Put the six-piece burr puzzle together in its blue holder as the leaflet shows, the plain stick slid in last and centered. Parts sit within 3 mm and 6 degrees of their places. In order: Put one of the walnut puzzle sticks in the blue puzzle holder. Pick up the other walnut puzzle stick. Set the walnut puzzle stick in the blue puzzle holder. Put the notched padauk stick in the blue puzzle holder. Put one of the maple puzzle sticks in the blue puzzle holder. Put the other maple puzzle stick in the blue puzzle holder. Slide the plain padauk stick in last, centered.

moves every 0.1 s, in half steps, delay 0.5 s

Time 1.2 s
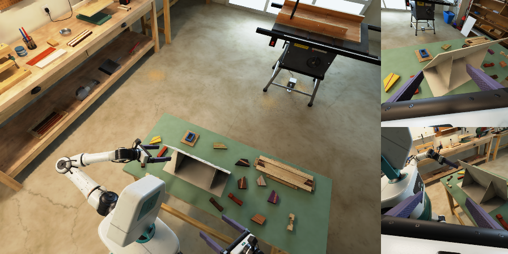C553 R533751307435544563576533556128e572787228 L472785416576554537558469425128e347763381

hold
R500496500 L500496500
R500484500e500484500 L500484500e500484500
R500468500e500468500 L500468500e500466500
R500454500e500452498 L500454500e502460502
R500448500e500446496 L500448500e502462504
R500448500e500448498 L500450500e502458502
R500456500e500456500 L500456500e500454500
R500458500e500460500 L500458500e500456500
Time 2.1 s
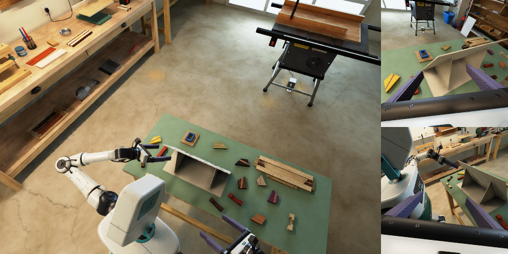C553 R533747307435544563576533556128e572783227 L472781416576554537558469425128e348760381

R500458500e500460500 L500458500e500458500
R500462500e500464502 L500462500e498456498
R500474500e498478506 L500474500e496454494
R500488500 L500488500
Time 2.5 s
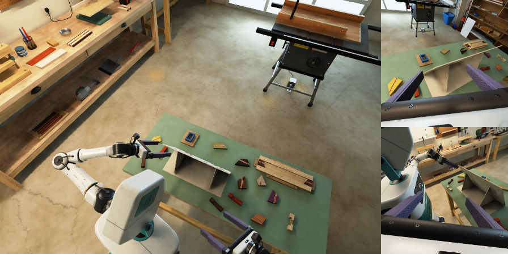C553 R533736307435544563576533556128e572772227 L472770415576554537558469425128e348750382

hold
hold
hold
hold
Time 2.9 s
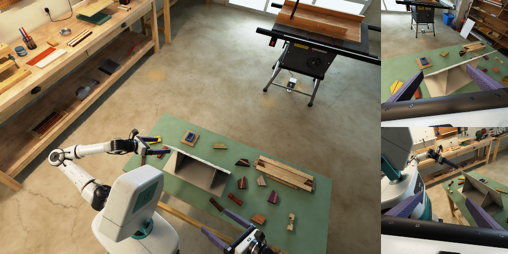C553 R533728307435544563576533556128e572764227 L472762416576554537558469425128e348741381

R510530510500498496460
R522562522500496492460
R530582530500496488460
R534592531500496486460
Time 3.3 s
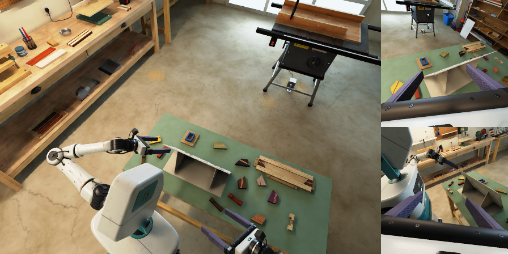C553 R533728307435544563576533556128e572764227 L472762416576554537558469425128e347740381

R535598533498494486460
R537600533498494484460
R537600533500494484500
R537602533498496484500e486518488
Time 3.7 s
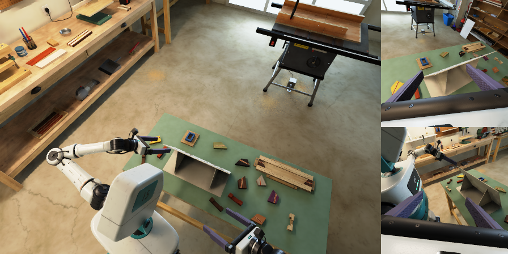C553 R537740311436547561576529558105e571772230 L472762416576554537558469425128e347740381

R537602535498496484500e490508484
R539600533500496484500
R539600535500496486500
R539600533498496484500
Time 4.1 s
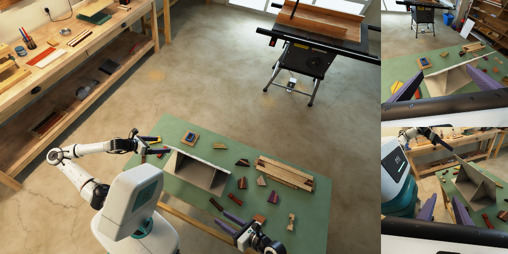C553 R545761318439554558576520562046e567782234 L472762416576554537558469425128e347740381

R539600533498494484500
R539600535500494484500
R535600537500496484500
R531596536500498486500
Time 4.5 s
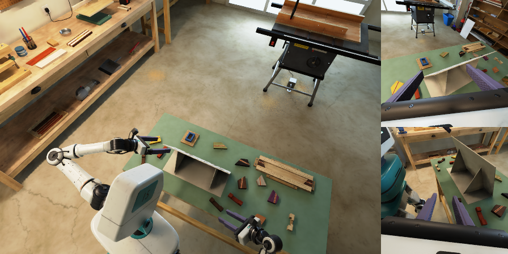C553 R553784326442560555575513564046e565786233 L472762415576554537558469425128e347740381

R521584534500498488500
R508568530500498490500
R498550526
R492534520e488518514
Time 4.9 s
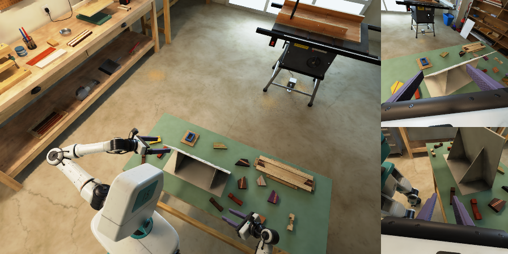C553 R561806334447567552573505568046e563791238 L472762416576554537558469425128e347740381

R494518510500500498500
hold
hold
R500498500
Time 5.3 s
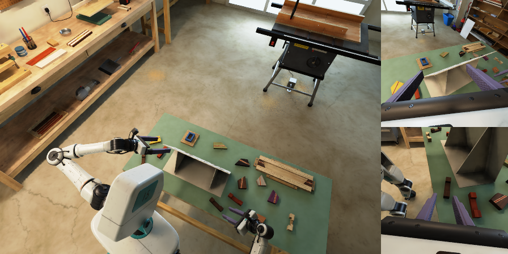C553 R563822340450570551572501570046e561795243 L472762416576554537558469425128e347740381

hold
hold
R492516512500502500500
R486532524
R484534524498502500500
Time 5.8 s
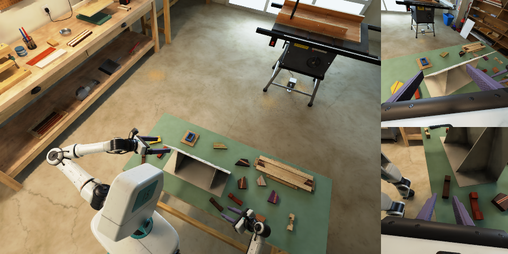C553 R562824342451571551572500570046e560797244 L472762415576554536558469425128e347740381

R486528520
R484524518
R486522516
R490514510
hold
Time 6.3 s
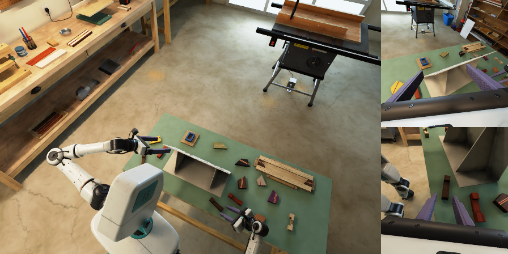C553 R560829345451571551572500569046e559799246 L472762416576554537558469425128e347740381

hold
hold
R502498498500500500469
hold
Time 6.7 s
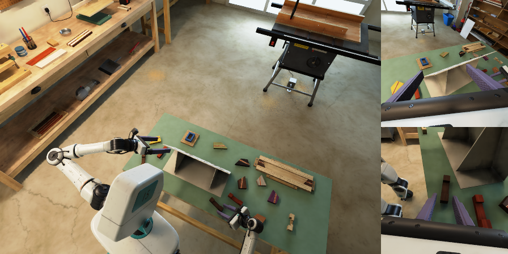C553 R557834349451571551573501569046e558801248 L472762416576554537558469425128e347740381

R500500500
hold
hold
hold
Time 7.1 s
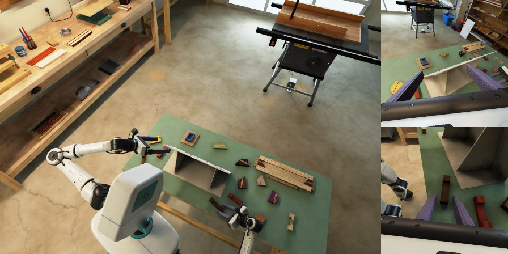C553 R557834349452571551573500569046e558801248 L472762416576554537558469425128e347740381

hold
hold
R500478500500502500490 L474508488502506502490
R500454498502504500500 L446518479504512506500
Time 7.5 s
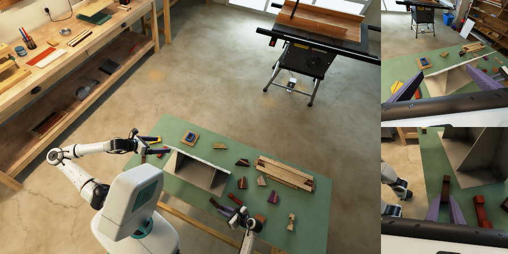C553 R557834349451571551573500569023e558801248 L472762415576554537558469425128e347740381

R502434492504510500500 L426526473506514506500
R504426490506518504500e502492474 L418532473506516506500
R506430486506526506500e491496460 L412540479506518508500
R506438484508532506500e485496448 L412546483508520510500
R508444482510536504500e479498444 L414554489508522510500
R508448482510536506500 L418560493508524512500
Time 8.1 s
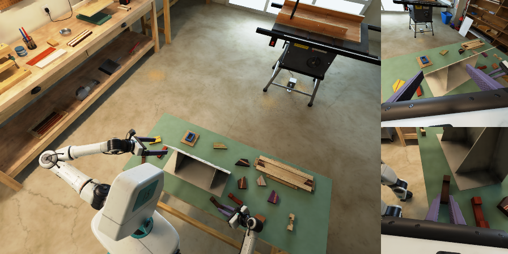C553 R557827348453571553574500567023e559799246 L464765412576555533555472421119e339730364

R510452484508532506500 L424568503508524512500
R510456484508528504500 L428574513508524512500
R506464486508524504500 L436578523508524512500
R506472490506520504500 L442580531510522512500e500528526
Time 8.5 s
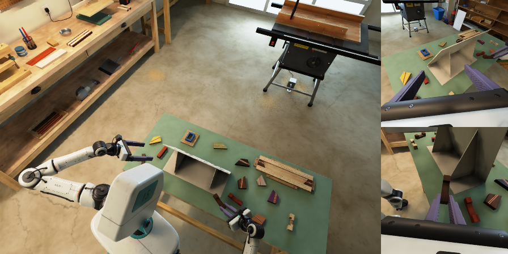C553 R559812345464566566587499549022e556798235 L445774408577557526545479413118e333735343

R504484496502512502500 L453584539510522512500
R502494498 L461584543508520512500
R500500500 L471584548506518512500
L481582550506516510500
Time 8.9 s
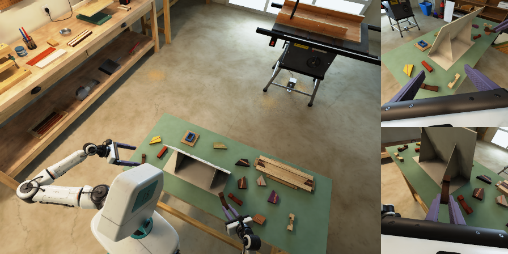C553 R560802341479560577596499527022e551798227 L429788410577561516530488405118e332742339

L497572540506512508500
L508558528506508506500
L516542518
L516528512
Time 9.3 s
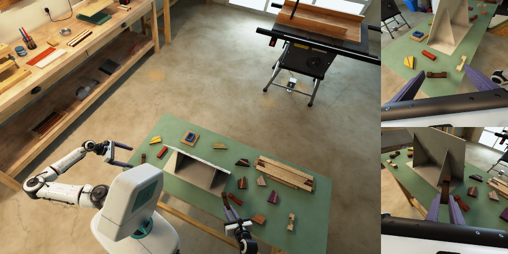C553 R561799340484559579598500519022e551798226 L419807418575566508515495401118e333747351

L510516506500500502500
hold
hold
hold
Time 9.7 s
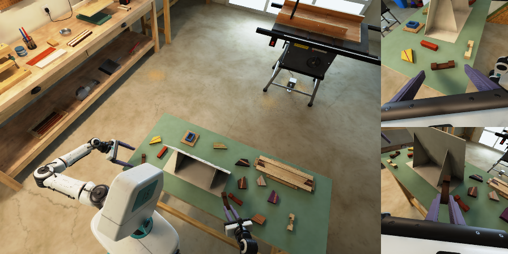C553 R561799340484559579598500520022e551798226 L419821426572569504506500400118e337748362

L518516500
L536532501
L538534501
L530528502
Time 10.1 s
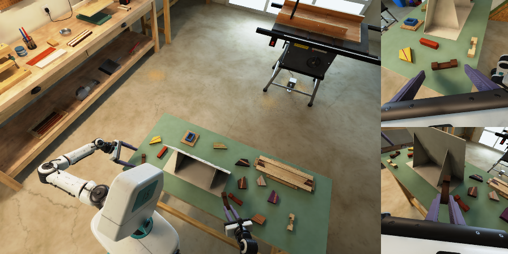C553 R561799340484559579598500520022e551798226 L421824427572569504506500400118e337748365

L526526502
L524524502
L514514500
hold
